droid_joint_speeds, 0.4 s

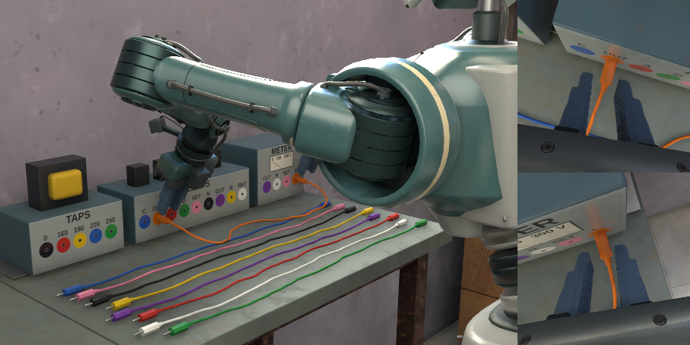R joints 107 50 -122 95 -107 51 -122, 589 -295 858, 50 -3 -86, -8 -100 -2, 23. L joints 104 25 -117 93 -110 61 -98, 584 115 860, 50 5 -86, 9 -100 0, 23. Torso joints 308. Base. Camera -443 943 1253, 67 -70 -24, -72 -69 0

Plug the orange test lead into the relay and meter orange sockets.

[0.07, -0.17, 0.02, 0.18, -0.18, 0.58, 1.15, 0.80, 0.16, 0.13, -0.09, 0.18, 0.07, 0.42, 0.77, 0.80, 0.000, 0.000, 0.000, 0.000]
